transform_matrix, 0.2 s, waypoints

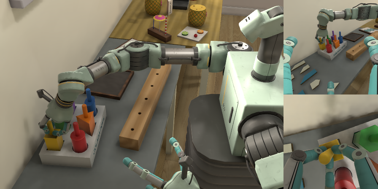R 698 -7 141, 43 -2 -90, -73 -59 -34, 14, tips 0 -18 146, 15 1 144, -12 4 143. L 340 262 302, 63 -77 -14, -69 -63 35, 142, tips 0 82 147, 71 -41 147, -71 -41 147. Base. Camera 332 760 943, 4 -77 -64, -100 -4 -2
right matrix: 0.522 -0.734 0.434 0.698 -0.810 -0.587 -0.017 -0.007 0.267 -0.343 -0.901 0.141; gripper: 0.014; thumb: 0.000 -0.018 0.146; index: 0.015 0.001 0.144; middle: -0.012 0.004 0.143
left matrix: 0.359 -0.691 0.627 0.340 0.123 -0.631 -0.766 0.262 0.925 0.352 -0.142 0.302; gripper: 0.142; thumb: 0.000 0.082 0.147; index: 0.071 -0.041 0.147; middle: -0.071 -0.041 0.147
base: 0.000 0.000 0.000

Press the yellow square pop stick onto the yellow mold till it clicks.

right matrix: 0.531 -0.743 0.409 0.700 -0.807 -0.589 -0.022 -0.007 0.258 -0.318 -0.912 0.134; gripper: 0.000; thumb: 0.000 -0.003 0.140; index: -0.004 -0.002 0.136; middle: 0.001 -0.001 0.137
left matrix: 0.361 -0.690 0.627 0.344 0.122 -0.631 -0.766 0.262 0.924 0.353 -0.144 0.301
